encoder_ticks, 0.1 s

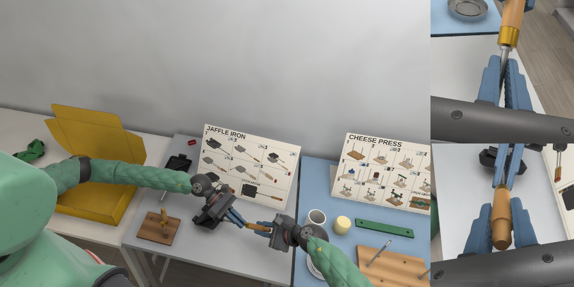R joints 57 82 -84 123 -54 36 -101, 559 -306 190, 13 80 -58, 92 13 38, 20. L joints 47 25 -77 107 -91 35 -42, 570 -235 145, -15 -91 -39, -99 16 0, 8. Torso joints 842. Base. Camera 45 -408 1136, 61 33 -72, 46 -89 -1
2699,2979,1091,3452,1431,2454,902,20,2586,2330,1173,3270,1018,2448,1568,8,842,0,0,2048

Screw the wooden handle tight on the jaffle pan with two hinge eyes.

2717,2977,1074,3452,1423,2456,1235,0,2586,2331,1173,3270,1018,2449,1568,0,842,0,0,2048
